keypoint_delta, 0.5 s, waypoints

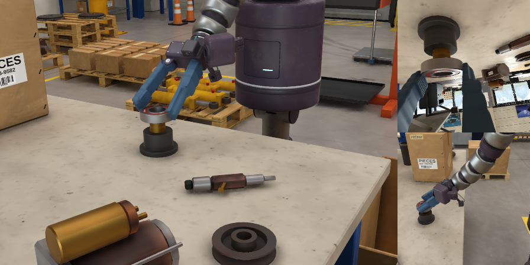R -71 353 1062, -38 61 -70, 88 0 -47, 78. Camera 456, -1 36 93, 100 2 0

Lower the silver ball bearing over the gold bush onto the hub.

R501504501515500491483501508
